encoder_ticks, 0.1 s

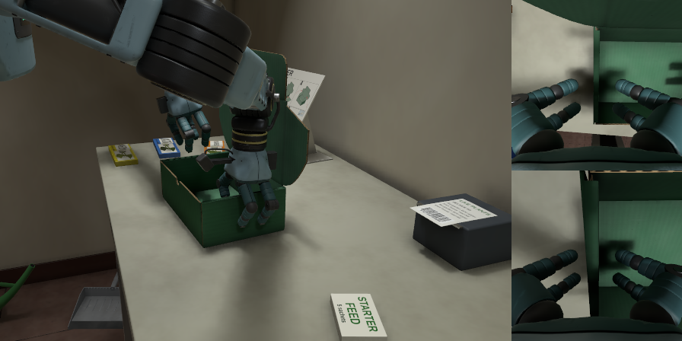R joints 67 31 -95 91 72 -76 -33, 438 -108 36, -7 -1 -100, -10 99 0, 44, tips 19 -30 114, 19 30 114, -19 30 114, -19 -31 114. L joints 91 42 -117 122 -117 68 4, 405 132 107, 21 2 -98, 11 -99 0, 43, tips 19 30 114, 19 -30 114, -19 -30 114, -19 30 114. Torso joints 743. Base. Camera 193 -816 391, 33 88 -33, 94 -35 1
2806,2400,969,3081,2869,1181,1672,44,19,-30,114,19,30,114,-19,30,114,-19,-31,114,3089,2526,720,3436,719,2820,2090,43,19,30,114,19,-30,114,-19,-30,114,-19,30,114,743,0,0,2048

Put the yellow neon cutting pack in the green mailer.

2852,2437,1004,3167,2907,1113,1701,44,19,-31,114,19,30,114,-19,31,114,-19,-31,115,3106,2533,733,3450,744,2837,2083,44,19,30,114,19,-30,114,-19,-30,114,-19,30,114,743,0,0,2048
